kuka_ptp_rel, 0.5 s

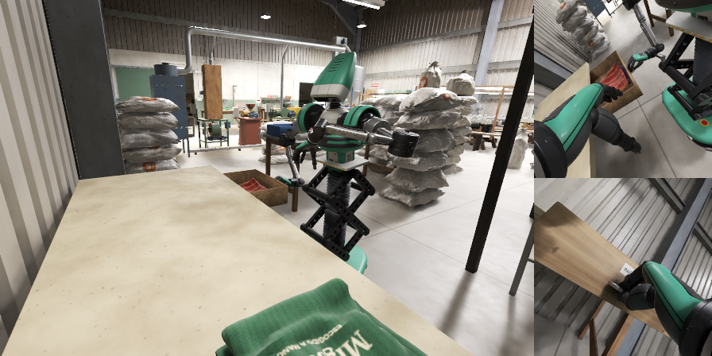R joints 10 61 -90 100 86 95 -40, 289 -260 708, 88 0 -47, 47 1 88, 0, tips 14 43 124, 22 50 125, 4 50 123, -12 47 120, -27 54 109. L joints 65 74 -54 132 111 -69 -37, 334 137 962, -5 -2 -100, 1 100 -3, 96, tips 15 12 123, 21 -106 124, 4 -106 125, -13 -107 122, -28 -104 102. Torso joints 230. Base. Camera 1115 1126 1268, -47 -83 -29, -87 49 1

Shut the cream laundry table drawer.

R: PTP_REL {A1 4.81, A2 -0.54, A3 0.70, A4 -1.11, A5 3.21, A6 -4.39, A7 0.75}
R: SET_thumb({thumb_x -0.4, thumb_y 0.3, thumb_z -0.9})
L: PTP_REL {A1 -0.03, A2 -0.04, A3 -0.03, A4 -0.03, A5 -0.05, A6 0.01, A7 0.00}
